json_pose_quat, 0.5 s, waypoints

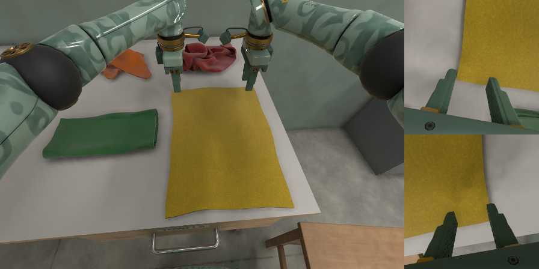R 678 -145 848, -1 0 -100, 100 8 -1, 41. L 668 77 851, -1 0 -100, -100 -8 1, 41. Base. Head 0 54. Camera 201 0 1227, 58 0 -81, 0 -100 0
{"right": {"position": [0.678, -0.145, 0.848], "rotation": [0.004, -0.678, -0.735, 0.003], "gripper": 0.041}, "left": {"position": [0.668, 0.077, 0.851], "rotation": [0.001, 0.734, -0.679, -0.003], "gripper": 0.041}, "base": [0.000, 0.000, 0.000], "head": [-0.001, 0.948]}

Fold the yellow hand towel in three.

{"right": {"position": [0.683, -0.147, 0.818], "rotation": [0.002, -0.678, -0.735, 0.001]}, "left": {"position": [0.672, 0.076, 0.819], "rotation": [-0.001, 0.738, -0.675, 0.000]}, "head": [-0.001, 0.950]}
